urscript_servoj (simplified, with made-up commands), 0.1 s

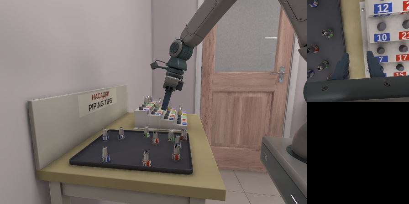R joints 33 18 10 118 10 32 -40, 505 -170 108, 27 4 -96, 14 -99 0, 33. Torso joints 527. Camera 336 484 233, 31 -94 -16, -95 -31 -1
servoj([0.5793, 0.3176, 0.1690, 2.0524, 0.1799, 0.5544, -0.7045])
rq_move(178)
set_torso([0.527])

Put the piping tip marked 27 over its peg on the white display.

servoj([0.5136, 0.2642, 0.1837, 2.1880, 0.1834, 0.4647, -0.6345])
